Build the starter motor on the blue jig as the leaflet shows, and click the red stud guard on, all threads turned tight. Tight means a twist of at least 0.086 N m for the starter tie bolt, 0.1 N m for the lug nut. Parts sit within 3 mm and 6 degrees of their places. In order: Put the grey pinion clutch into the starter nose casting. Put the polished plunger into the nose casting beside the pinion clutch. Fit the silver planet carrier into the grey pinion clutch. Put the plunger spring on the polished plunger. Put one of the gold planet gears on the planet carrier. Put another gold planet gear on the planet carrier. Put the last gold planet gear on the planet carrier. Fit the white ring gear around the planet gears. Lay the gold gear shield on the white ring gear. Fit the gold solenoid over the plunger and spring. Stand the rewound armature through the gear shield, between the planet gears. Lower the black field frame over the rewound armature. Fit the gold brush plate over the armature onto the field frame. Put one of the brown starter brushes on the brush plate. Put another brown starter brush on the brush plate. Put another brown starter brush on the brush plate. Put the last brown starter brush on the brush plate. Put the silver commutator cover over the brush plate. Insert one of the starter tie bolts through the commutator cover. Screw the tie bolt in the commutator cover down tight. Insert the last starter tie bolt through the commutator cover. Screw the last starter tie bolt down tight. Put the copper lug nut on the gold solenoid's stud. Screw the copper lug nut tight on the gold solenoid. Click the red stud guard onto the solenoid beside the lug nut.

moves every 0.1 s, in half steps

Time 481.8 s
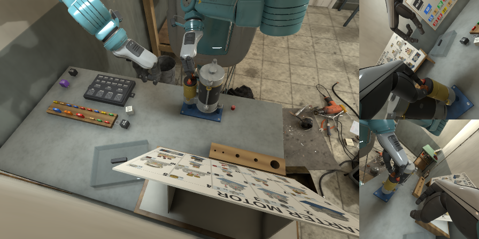C559 R473599349500600500593500464010t515529624i516564625m506544574e412556415 L507615372515597479525517595003t515466624i516440624m507456565e559555360

L500502500t502483494i502514495m500500507
Lt504472487i505526488m500500502
Lt504469485i506529485m500500497
Li506529485
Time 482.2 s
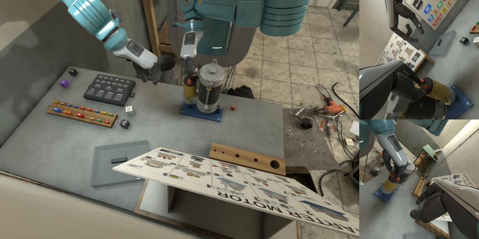C559 R473599349500600500593500464010t515529624i516564625m506544574e412556415 L507615372515597479525516595000t515463623i516441624m507456570e559556360

L499500498502506499500m500500497
L499500498504514498500m500500497e510480502
L499500498504526496500m500500497e523468497
L500500500505540493500
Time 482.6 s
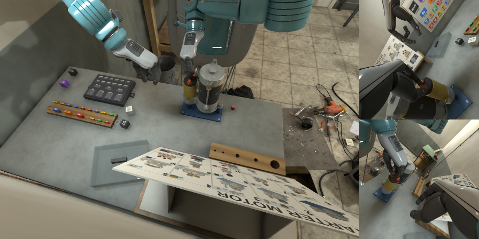C559 R473599349500600500593500464010t515529624i516564625m506544574e412556415 L507615372515597480534514593000t515463623i516442624m507456566e562552359

L500500500507546492500m500500497
L500500500507548492500
L500500500507548492500
L500500500507544492500m500499499
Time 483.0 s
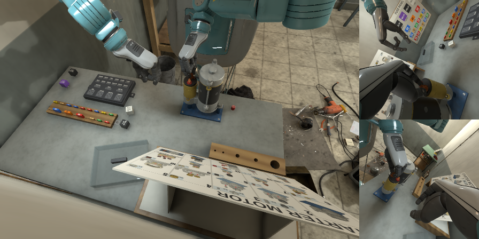C559 R473599349500600500593500464010t515529624i516564625m506544574e412556415 L507615372514597480561508579000t515463623i516442624m507456563e572550357

L500500500506528495500
hold
L500500500
L500500500500500500500
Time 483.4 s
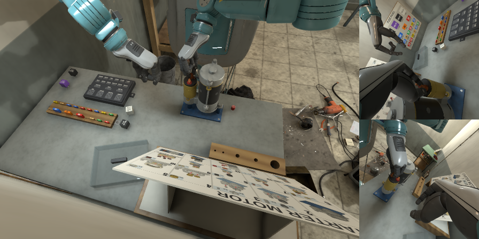C559 R473599349500600500593500464010t515529624i516564625m506544574e412556415 L507615372514597480573503568000t515464623i516442624m507455563e576550356

hold
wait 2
L500500500503516496500
L500500500505534493500
L500500500507544492500
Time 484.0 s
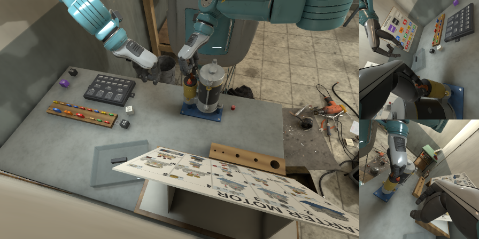C559 R473599349500600500593500464010t515529624i516564625m506544574e412556415 L507615372514597480580501559000t515464623i516442624m507455563e579550355

L500500500507544492500
L500500500507544492500
L500500500507542492500
L500500500504528496500
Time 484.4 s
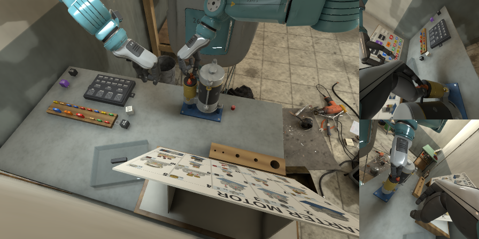C559 R473599349500600500593500464010t515529624i516564625m506544574e412556415 L507615372513597481594494535000t516464623i516442624m507455563e587551355

hold
hold
hold
L501500502503514496500
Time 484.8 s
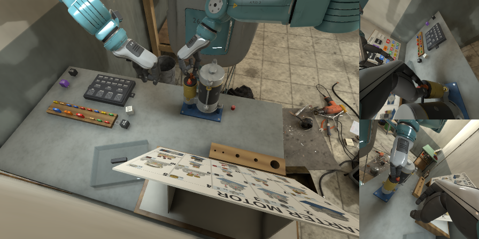C559 R473599349500600500593500464010t515529624i516564625m506544574e412556415 L507615372512597481596493527000t517464623i516443624m507455563e588551355

L501500502505528493500
L500500500505534493500
L500500500505532493500
L501500502504522496500
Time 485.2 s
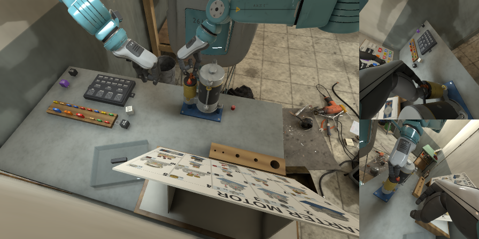C559 R473599349500600500593500464010t515529624i516564625m506544574e412556415 L507615372513597481599488506000t519464623i516443624m507455563e591551354

Lt500469485
hold
hold
Lt499484494i503515494
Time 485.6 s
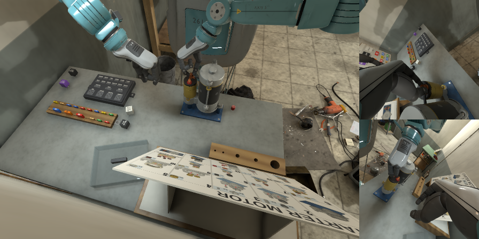C559 R473599349500600500593500464010t515529624i516564625m506544574e412556415 L507615372513598482599488502000t519464624i516442624m507455563e591552354

Lt500501500i500501500
Li500499500
L501500502499500498500t500501500i500499500
Lt500501500i500499500
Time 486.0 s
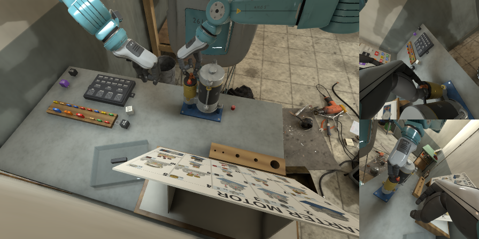C559 R473599349500600500593500464010t515529624i516564625m506544574e412556415 L507615372513597482599487502003t519466624i516440624m507455563e591551354

Li500499500
L500502500498486501500i500500499
L500502500495464507500
L500502500490436512500e467492501
